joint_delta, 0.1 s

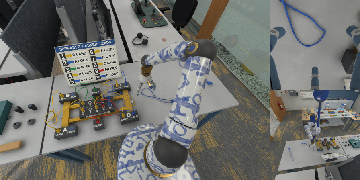R joints 40 52 44 103 -49 46 -36, 523 -58 856, 0 1 -100, 41 91 0, 131, tips 0 -72 147, 65 37 147, -65 37 147. Torso joints 570. Base. Camera 11 134 1584, 56 -13 -81, -23 -97 0

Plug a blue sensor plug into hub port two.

R527448542514523545481485t500506499i491495499m509495499
